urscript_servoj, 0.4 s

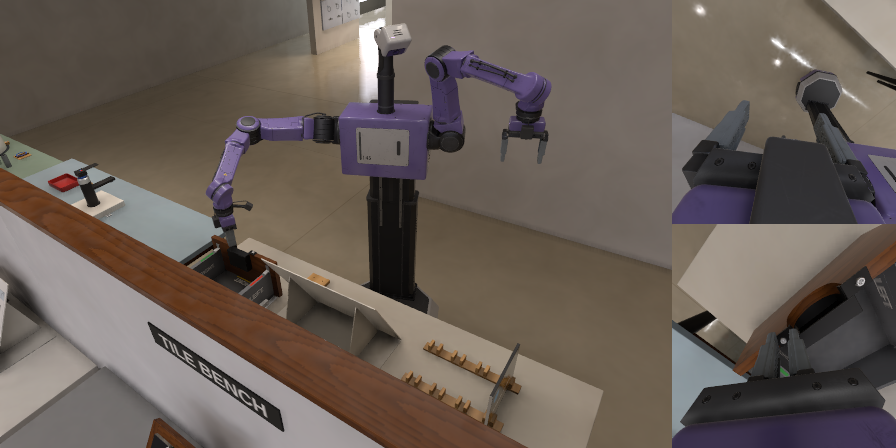R joints 114 72 50 85 73 89 -147, 503 -495 173, 0 0 -100, 77 63 0, 17. L joints 170 -13 -52 101 47 -100 -22, 346 466 498, 0 0 -100, 0 -100 0, 94. Torso joints 802. Base. Camera 1714 300 1157, -79 -25 -56, -26 96 -6
servoj([1.9983, 1.2597, 0.8777, 1.4789, 1.2736, 1.5482, -2.5574]) # right
rq_move(209) # right
servoj([2.9649, -0.2355, -0.9075, 1.7672, 0.8259, -1.7508, -0.3914]) # left
rq_move(0) # left
set_torso([0.802])
set_base([0.000, 0.000, 0.0000])

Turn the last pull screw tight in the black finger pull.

servoj([1.9980, 1.2587, 0.8774, 1.4777, 1.2737, 1.5488, -2.5578]) # right
rq_move(255) # right
set_base([0.000, 0.000, 0.0001])
